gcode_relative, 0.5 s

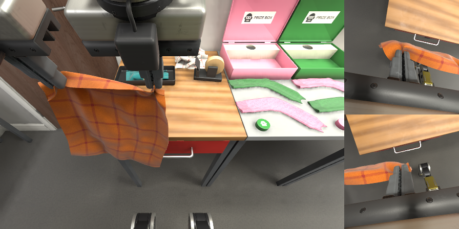R 301 28 1098, 28 0 -96, 0 -100 0, 3. L 301 183 1098, 28 0 -96, 0 -100 0, 2. Base. Head 0 52. Camera 113 0 1249, 62 0 -79, 0 -100 0

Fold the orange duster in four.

T1 G91 G1 X0.0 Y0.0 Z0.0 A0.0 B0.0 C0.0 S5.1
T2 G91 G1 X0.0 Y0.0 Z0.0 A0.0 B0.0 C0.0 S4.7
M100 (base) 1.8 0.0 0.0
